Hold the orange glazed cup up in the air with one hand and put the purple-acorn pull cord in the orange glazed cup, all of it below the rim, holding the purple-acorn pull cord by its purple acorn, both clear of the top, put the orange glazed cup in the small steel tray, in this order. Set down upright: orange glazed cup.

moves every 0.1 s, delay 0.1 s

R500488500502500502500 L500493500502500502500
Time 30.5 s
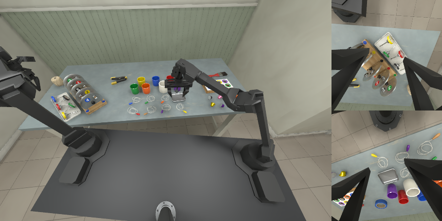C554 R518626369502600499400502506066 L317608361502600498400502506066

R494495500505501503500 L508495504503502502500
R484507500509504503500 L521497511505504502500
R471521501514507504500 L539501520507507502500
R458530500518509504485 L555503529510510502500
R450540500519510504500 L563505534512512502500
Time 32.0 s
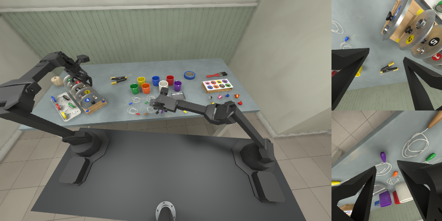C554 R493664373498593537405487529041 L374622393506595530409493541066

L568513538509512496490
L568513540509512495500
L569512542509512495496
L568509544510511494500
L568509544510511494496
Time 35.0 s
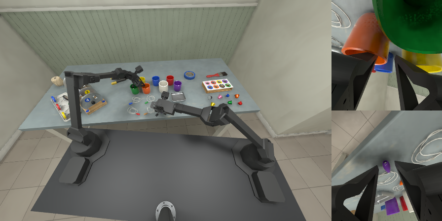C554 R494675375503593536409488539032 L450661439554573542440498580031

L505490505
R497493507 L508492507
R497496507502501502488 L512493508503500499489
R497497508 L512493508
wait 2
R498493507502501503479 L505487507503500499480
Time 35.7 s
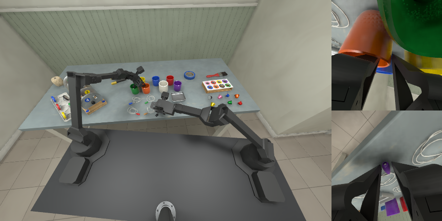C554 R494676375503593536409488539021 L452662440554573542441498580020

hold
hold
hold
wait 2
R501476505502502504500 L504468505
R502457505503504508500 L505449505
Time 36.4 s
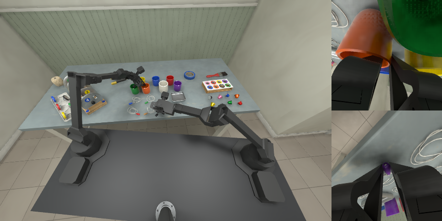C554 R493676375502593537409486539013 L452662440553574542441498580008

R505435506505507514500 L509432502503501499500
R505413507507509521500 L514419500505503498500
R506402509509510525500 L521423496506505497500
R509404509509510527500 L526437491505506497500
R512410510509510527500 L529454486504506497500
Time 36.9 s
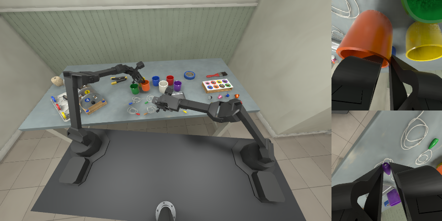C554 R495661375492591540415473545013 L454651439553576538441500581008

R514414510509510527500 L531463484504507497500
R516415510509510527500 L532467483504507496500
R517414509508509527500 L532470482503507496500
R518412506508508528500 L532471482503507496500
R519410505508508528500 L532472481503507496500
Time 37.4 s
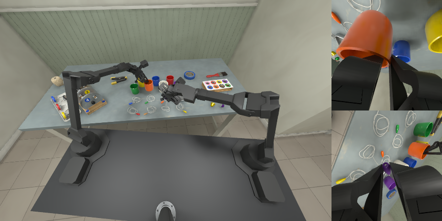C554 R500636377471582550435445552013 L464647432557576532449503586008

R519409502508508529500 L533473481503507496500
R519407501507507529500 L533474481502507496500
R520406499507507529500 L533477481502507496500
R522406499507506529500 L533480482502507496500
R523406498506506529500 L533481482502507496500
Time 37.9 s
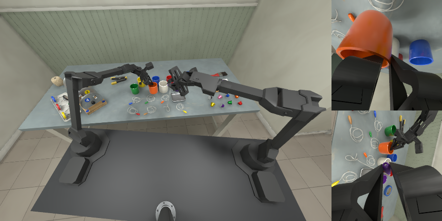C554 R506608378451565558463424554013 L474647424560576524457506590008

R523407498506505529500 L533482482502507496500
R522405498506504529500 L533483482501507497500
R522404498506504529500 L533484482501507497500
R522402496506503529500 L534484481500507497500
R521397495506502530500 L535485481500507497500
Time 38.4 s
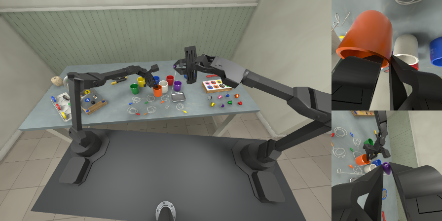C554 R513579378437543564495415552013 L485646416563576517465508593008

R521394494506501531500 L535485481500507496500
R521395494506500531500 L535485481500507496500
R518400496506500531500 L534484481500506496500
R515404497507499531500 L534484481500506496500
R512405496507499531500 L534483481499506496500
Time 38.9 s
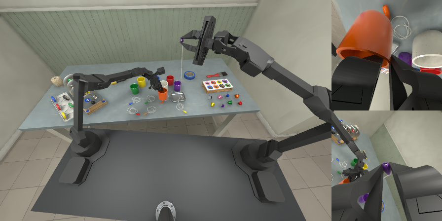C554 R517549377427517566525416549013 L496647407565576508474511596008

R511405495507498531500 L534484480499506496500
R510409495506498530500 L535484479500505496500
R512413496505497528500 L538484478500504496500
R513423497505498524500 L543484474501503497500
R513436498505498520500 L546484471
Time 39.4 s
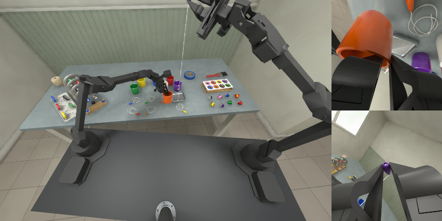C554 R519518376425486564553429546013 L507647399566575501481515597008

R511456498 L545484472
L541484475
R508481497502500505500 L530483485
hold
hold
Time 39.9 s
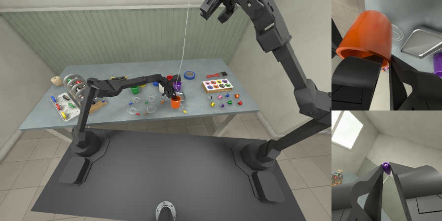C554 R520504376427473562562437546013 L521648388565576499484515597008

hold
hold
hold
hold
hold
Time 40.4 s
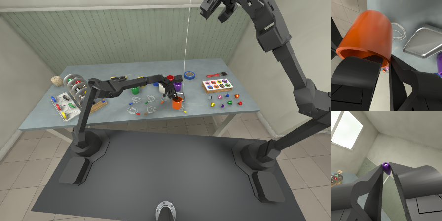C554 R520504376427472562563437546013 L522648387565576499484515598008

hold
hold
hold
hold
hold
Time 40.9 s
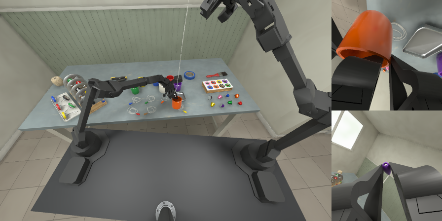C554 R520504376427472562563437546013 L522648387565576499484515598008

hold
hold
hold
hold
hold
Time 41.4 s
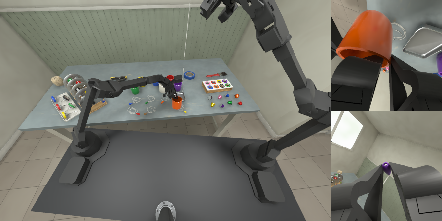C554 R520504376427472562563437546013 L522648387565576499484515598008

hold
hold
L505482504502499496500
hold
hold
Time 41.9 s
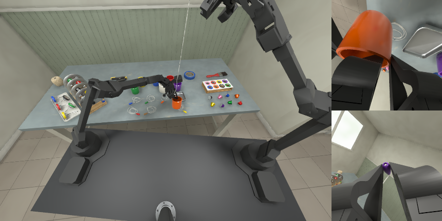C554 R520504376427472562563437546013 L522648387565576499484515598008

hold
hold
hold
hold
hold
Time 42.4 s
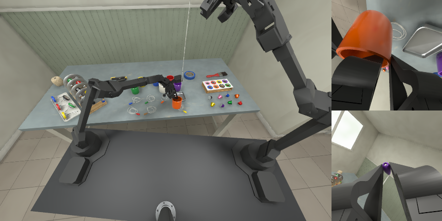C554 R520504376427472562563437546013 L522648388565576499484515598008

hold
hold
hold
hold
hold
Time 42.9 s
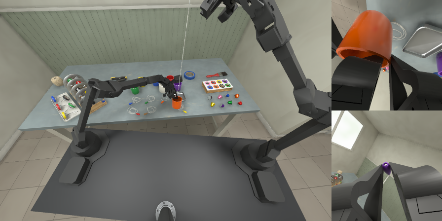C554 R520504376427472562563437546013 L522648388565576499484515598008

hold
hold
hold
hold
hold
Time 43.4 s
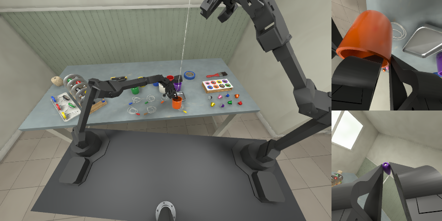C554 R520504376427472562563437546013 L522648388565576499484515598008

hold
hold
hold
hold
hold
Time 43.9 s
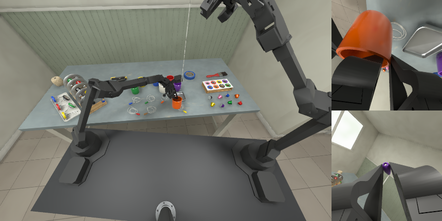C554 R520504376427472562563437546013 L522648388565576499484515598008

hold
hold
hold
hold
R510499489500499502500
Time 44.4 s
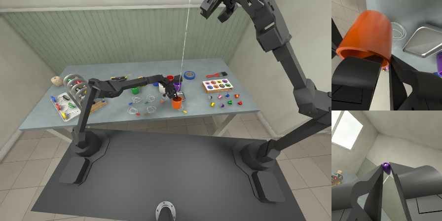C554 R520504376427472562563437546013 L522648388565576499484515598008

R512510482498498502500
R513525480495498501500
R513533481493498500500
R509543486491498497500
R506552492489499495500 L504481504
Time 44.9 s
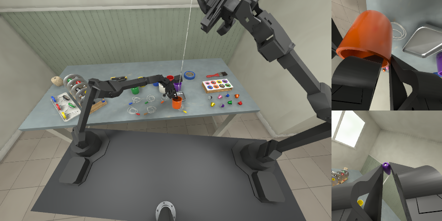C554 R522516374425479563561440552013 L522648388565576499484515598008

R506557495488499495500 L504477504
R506560497487500495500 L504471504
R505562499486500495500 L505465504
R504562501486501494500 L505461504
R504564503486501494500 L505459504
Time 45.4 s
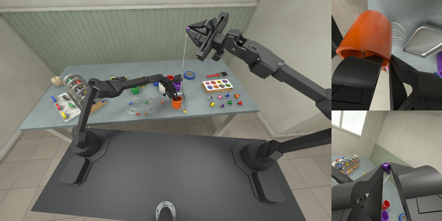C554 R521544375424500565554445564013 L522646388565576499483516597008

R504565504486502494500 L505458504
R505567505485503494500 L505457504
R505568506485503493500 L505457504
R503572508484503492500 L505460503
R502575509484504491500 L505462503
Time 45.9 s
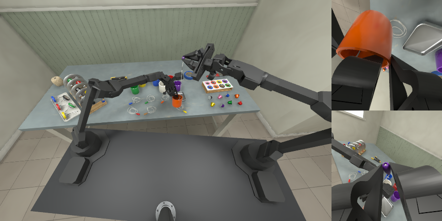C554 R521573376426523564549454574013 L522643388564577498483516597008

R503576508483504492500
R504576508483504491500
R505573508484504491500
R505569509485505491500
R504556508487504492500
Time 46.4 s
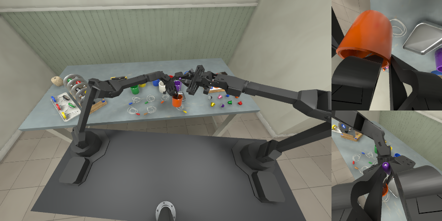C554 R521604379434547559547466581013 L522643388564577498483516597008

R503542506489504494500
R502525504
R502512503496502499500
hold
hold
